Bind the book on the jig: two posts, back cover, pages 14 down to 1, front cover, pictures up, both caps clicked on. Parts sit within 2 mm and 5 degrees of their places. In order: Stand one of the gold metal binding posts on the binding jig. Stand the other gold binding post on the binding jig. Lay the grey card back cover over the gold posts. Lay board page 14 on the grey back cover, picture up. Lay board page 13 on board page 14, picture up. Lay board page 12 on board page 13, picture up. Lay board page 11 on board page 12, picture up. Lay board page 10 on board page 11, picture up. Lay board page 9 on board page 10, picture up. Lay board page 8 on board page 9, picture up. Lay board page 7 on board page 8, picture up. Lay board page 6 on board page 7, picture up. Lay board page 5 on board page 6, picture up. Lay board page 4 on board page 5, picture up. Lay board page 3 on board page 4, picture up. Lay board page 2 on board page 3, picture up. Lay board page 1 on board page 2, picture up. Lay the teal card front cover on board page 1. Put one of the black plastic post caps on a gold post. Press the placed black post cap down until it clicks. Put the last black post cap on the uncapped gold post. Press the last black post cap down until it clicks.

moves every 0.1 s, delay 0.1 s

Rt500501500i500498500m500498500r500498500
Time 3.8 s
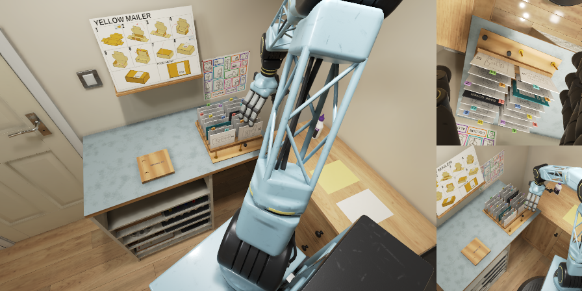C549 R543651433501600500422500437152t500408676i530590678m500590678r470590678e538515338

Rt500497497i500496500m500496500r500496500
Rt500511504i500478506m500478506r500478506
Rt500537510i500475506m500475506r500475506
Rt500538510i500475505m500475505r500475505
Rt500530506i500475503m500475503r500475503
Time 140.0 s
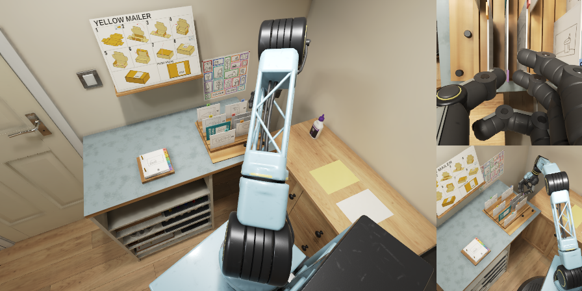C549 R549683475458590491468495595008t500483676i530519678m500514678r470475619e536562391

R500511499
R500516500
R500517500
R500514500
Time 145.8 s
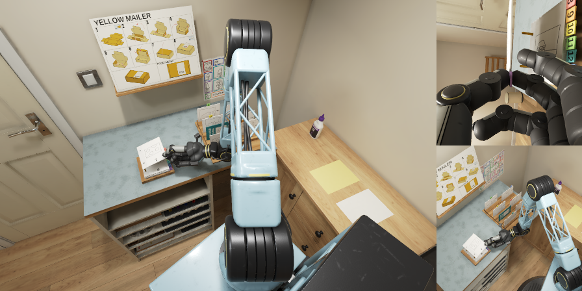C549 R437695404402521505521597510000t500490674i530519678m500510675r470475619e514564394

R500507499
hold
R500500500500500499500
hold
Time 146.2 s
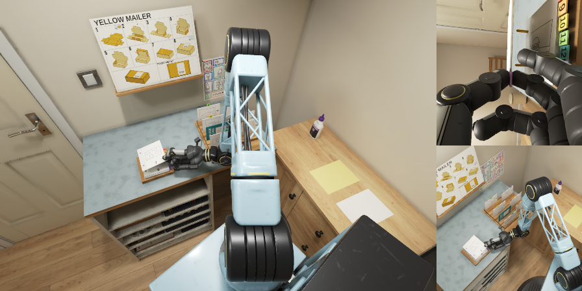C549 R437699403402519505520598509000t500490674i530519678m500510675r470475619e514570398

hold
R499504499500501500500
R498508498500502501500
R498511498500502501500
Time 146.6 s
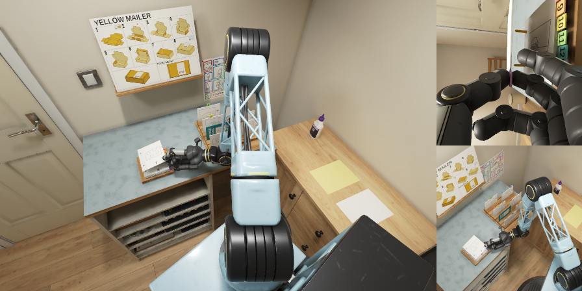C549 R437699403402520506521598508000t500490674i530519678m500510675r470475619e514570398

R499510499
R500507500
R500505500501500498500
R500505500501500497500
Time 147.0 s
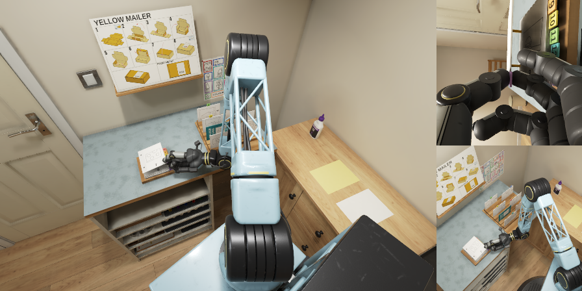C549 R436703403402519508520598508000t500490674i530519678m500510675r470475619e514574400

R499505499501500497500
R499506499501500497500
R499507499502500497500
R499506499501500497500
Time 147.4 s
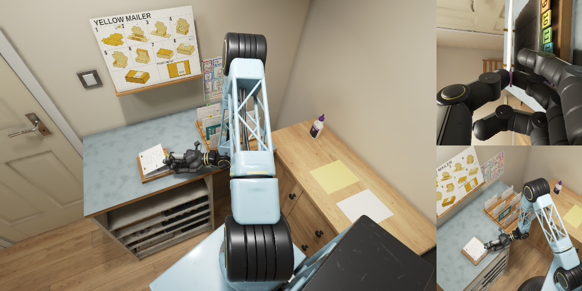C549 R436705403403523508524597509000t500490674i530519678m500510675r470475619e513574400

R499505499501500497500
hold
hold
hold
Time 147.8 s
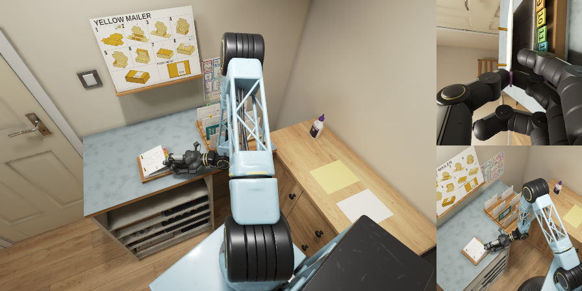C549 R436707402404526508527596511000t500490674i530519678m500510675r470475619e511574400

Rt500487501m500509500
Rt500480501m500510499
Rt500478501m500510498
Rt500492501m500505500
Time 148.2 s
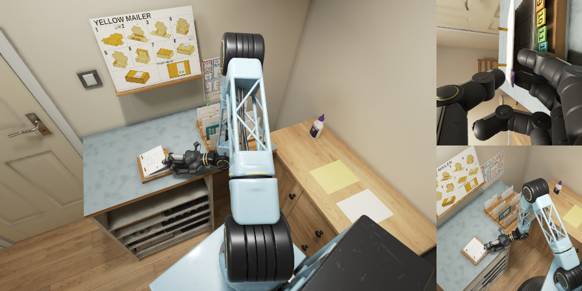C549 R436707402404526508527596511015t500478675i530519678m500517674r470475619e511574400

Rt500505500m500499501
Rt500510500m500497502
Rm500496501
Rt500505500
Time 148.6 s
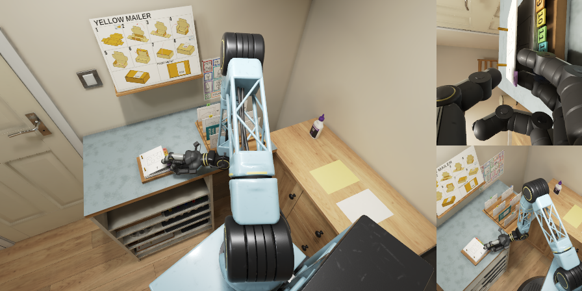C549 R436707402404526508527596511016t500479675i530519678m500518675r470475619e511574400

hold
hold
hold
R502501501500500499500
R505502502500500497500
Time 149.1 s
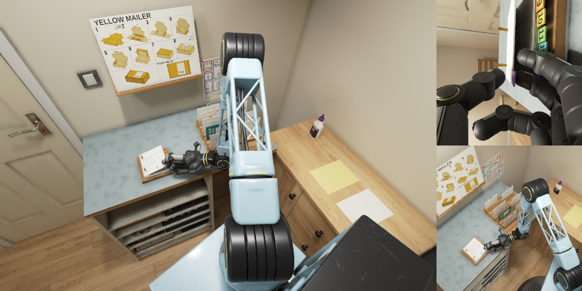C549 R436707402404526508527596511011t500482675i530519678m500516676r470475619e511574400

R508503504500500495500
R511503505499500493500
R515501507499500490500
R518497508500500487500
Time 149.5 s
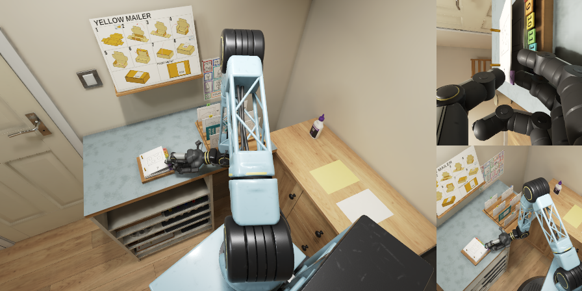C549 R439708404406532508533594511011t500482675i530519678m500516676r470475619e511571398

R519485512505497488500
R519473517510493490500
R522467523514490491500t500499500m500500501
R525466527515490492500m500500502
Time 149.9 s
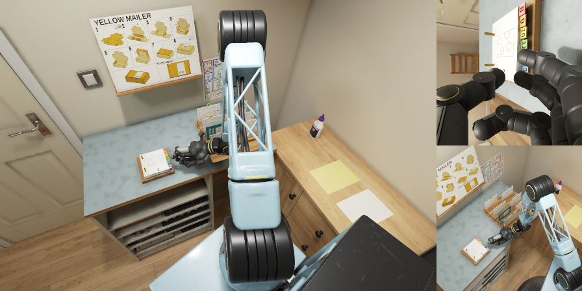C549 R447702410412547507547586521010t500482675i530519678m500516676r470475619e509557390

R529467530515489492500t500499501e501468474
R532468532514489492500e501473477
R534470534514488492500m500500501e503478480
R535473534514488493500e505483484
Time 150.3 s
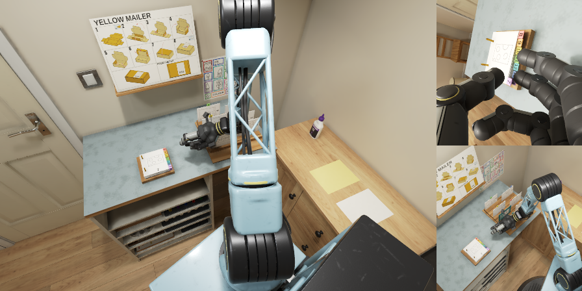C549 R458690420416555505551575542012t500481676i530519678m500516677r470475619e509543379

R537475534514488493500
R537477534514488493500
R538480535513487493500
R539483536513487492500
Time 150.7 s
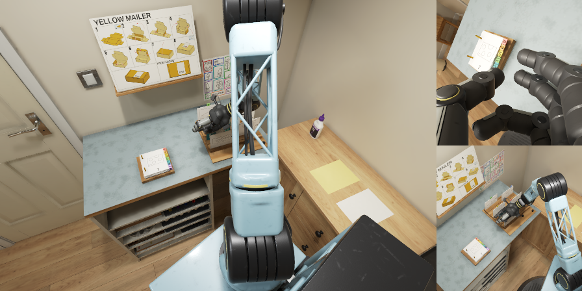C549 R475679435423563502549557566012t500481676i530519678m500517678r470475619e512537374

R539487536512487493500
R538489535512486493500
R538494536512486493500
R537497537512486493500
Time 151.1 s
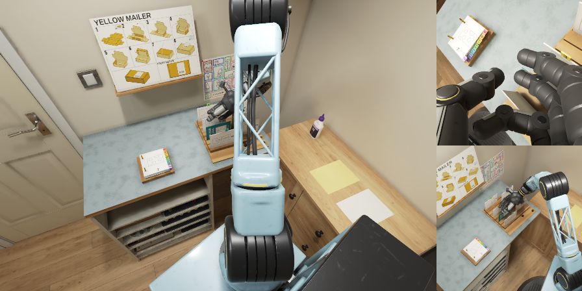C549 R491673450430571499539540583012t500481676i530519678m500517678r470475619e515539375

R537501537511486493500e507519518
R537502538511485494500e507522520
R535504539511485494500
R533505540511485494500
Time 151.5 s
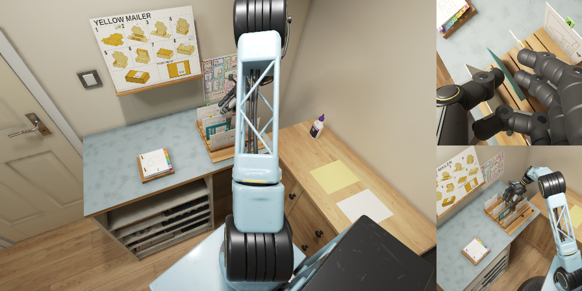C549 R505674463436577497525525593012t500481676i530519678m500517678r470475619e519546382

R532505540510485493500
R531505541510484493500
R529506541510484494500
R527506541509484494500
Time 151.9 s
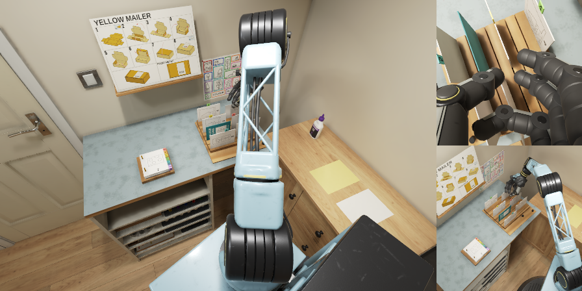C549 R520676481445584494502509600012t500481676i530519678m500517678r470475619e523558390

R524507540509484494500
R521508540509483494500
R517510536508484495500
R514511530507486496500
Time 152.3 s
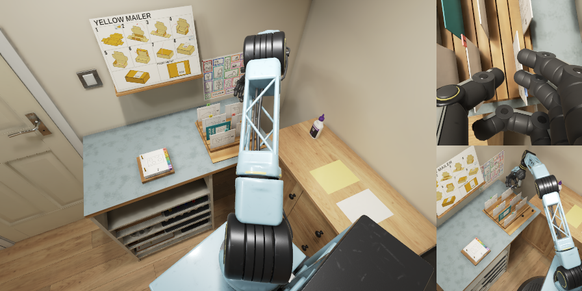C549 R530679497454588491478498598012t500481676i530519678m500517678r470475619e528574399

R509512518504491497500
R503510508
R500506502
hold
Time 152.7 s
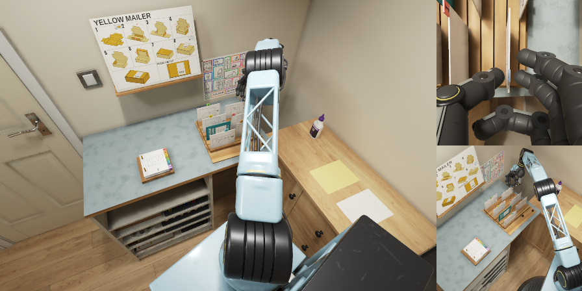C549 R533684503458590490467495594012t500481676i530519678m500517678r470475619e531587404

hold
hold
hold
hold
R499505499
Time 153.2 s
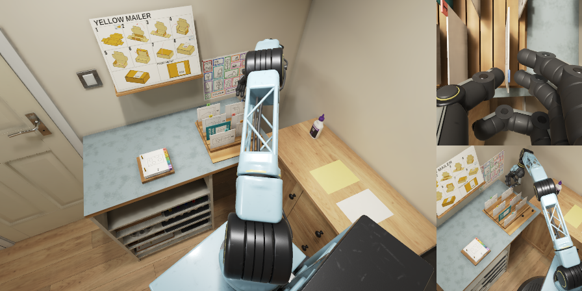C549 R533684503458590491468495595012t500481676i530519678m500517678r470475619e531587404

R498511499
R498516499
R499516500e497508503
R500512500e497506501
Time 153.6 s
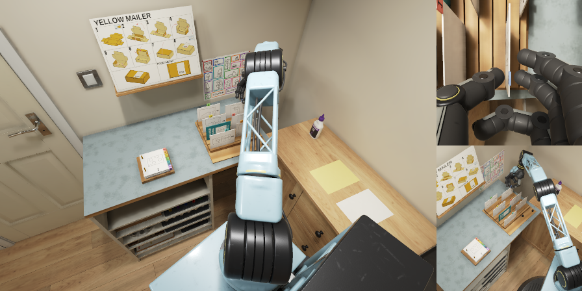C549 R533687503458590491468495595012t500481676i530519678m500517678r470475619e531588404

R499508500e498504501
R500503500e500501499
hold
hold
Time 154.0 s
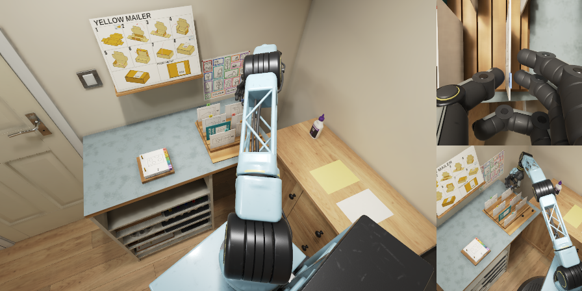C549 R532691503458590491468495595012t500481676i530519678m500517678r470475619e530590405

hold
Rt500514495m500483492
hold
Rt500512496
Rt500515494m500485492
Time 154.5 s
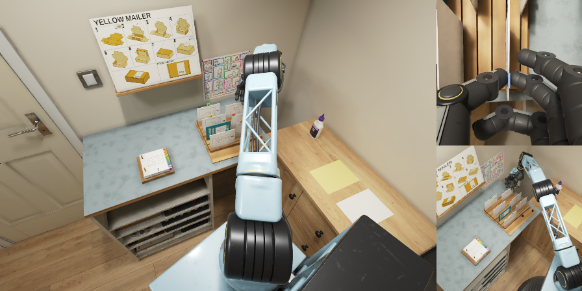C549 R532691503458590491468495595000t500488674i530519678m500509675r470475619e530590405

Rt500518493m500482491
Rm500482490
Rm500481490
Rt500515493
Rm500479489
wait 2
R500494500
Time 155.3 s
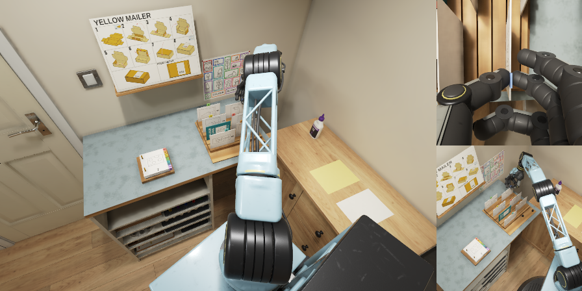C549 R532691503458590491468495595000t500491674i530519678m500510675r470475619e530590405

R500487500
R500472500
R499461498500501501500
R495451493498506503500
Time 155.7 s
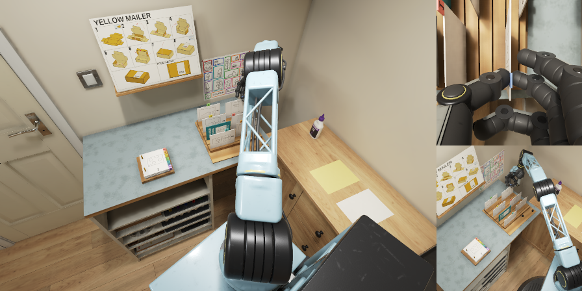C549 R532684503458590491468495595000t500491674i530519678m500510675r470475619e530587404

R490450487495511506500
R482453480493515507500e493458482
R476460475492516508500e490456480
R471465471491516509500e489456478
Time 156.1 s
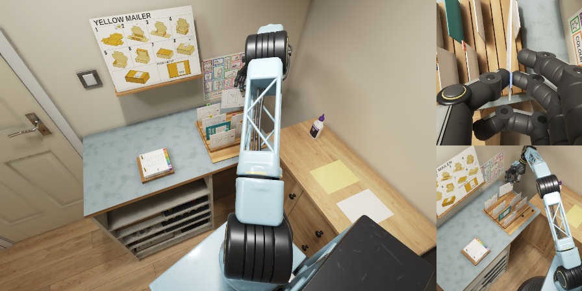C549 R529667499452587492481498598000t500491674i530519678m500510675r470475619e529573398

R470471469490515509500
R468477468490515509500
R464483468489515509500
R463488467489514509500
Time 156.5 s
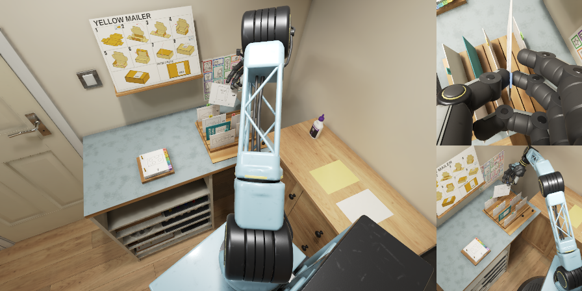C549 R516655487440580495503509600000t500491674i530519678m500510675r470475619e524556389

R462494467488514509500
R461500467488514509500
R460504467488513509500e488483485
R460509467487513509500
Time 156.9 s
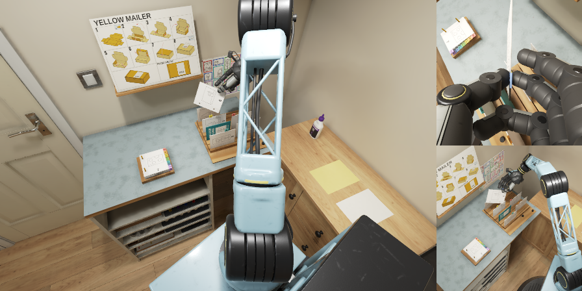C549 R498652472429570497523528593000t500491674i530519678m500510675r470475619e521544380

R460513467487512509500
R459515466487512509500
R460515466487511509500
R460516465486511509500
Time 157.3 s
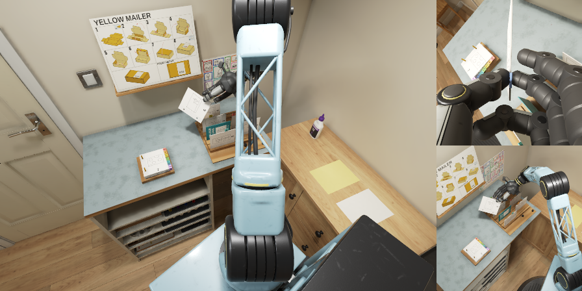C549 R482657459420560499534547581000t500491674i530519678m500510675r470475619e517539376

R460518466485511510500
R461519465485510510500e492502502
R462520464485509510500
R462522463485509509500
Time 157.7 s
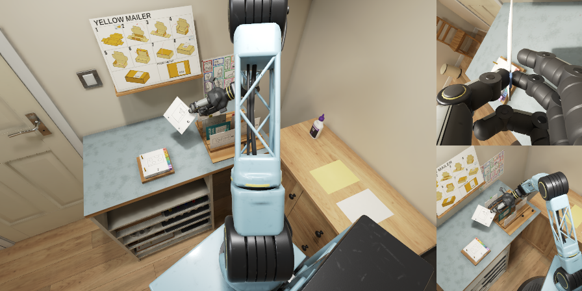C549 R465664445412548500537567564000t500491674i530519678m500510675r470475619e514538375

R464523463485509510500
R466524462485508510500
R467525462485507510500
R469527461484507510500
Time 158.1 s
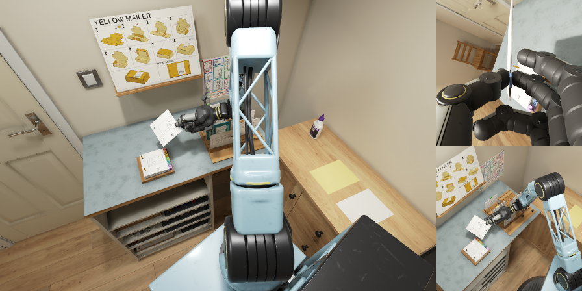C549 R450673430407536503534583544000t500491674i530519678m500510675r470475619e512542379

R472529462484507510500e495528523
R475534463484506510500
R476537465484505510500
R482538472486504509500
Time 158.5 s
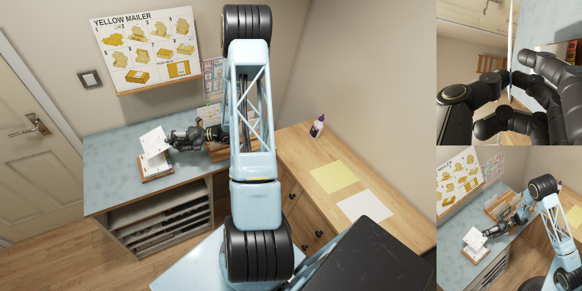C549 R440683417403525505525594524000t500491674i530519678m500510675r470475619e511553388

R488534480489503507500
R494526489494502504500
R498516495
R500507498
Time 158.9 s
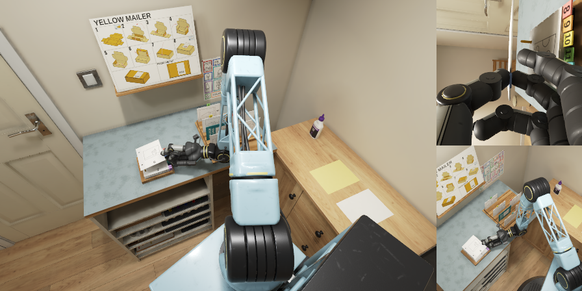C549 R434698408401516506516598508000t500491674i530519678m500510675r470475619e512571398

hold
R500500500
hold
hold
R502503501
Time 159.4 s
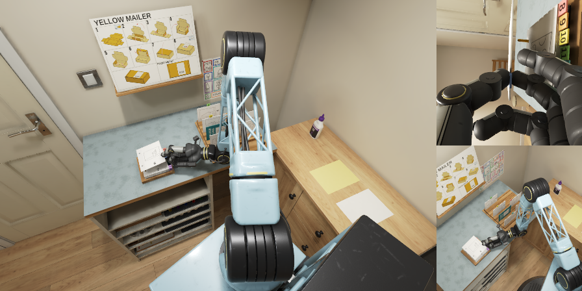C549 R434699408401516506516598508000t500491674i530519678m500510675r470475619e512572399

R503506502
R503509502
R501509500500500499500
R500506499500500498500
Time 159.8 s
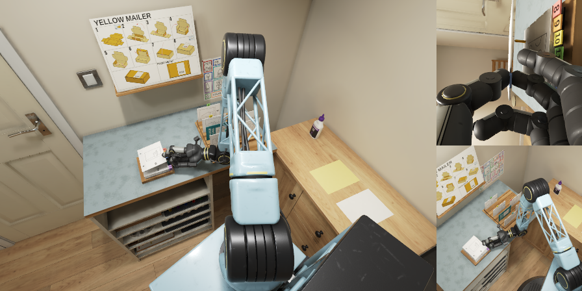C549 R435700408401516506517598508000t500491674i530519678m500510675r470475619e512574400

R499503499501500497500
R499502500502500496500
R499502499502500495500
R498502499503500493500
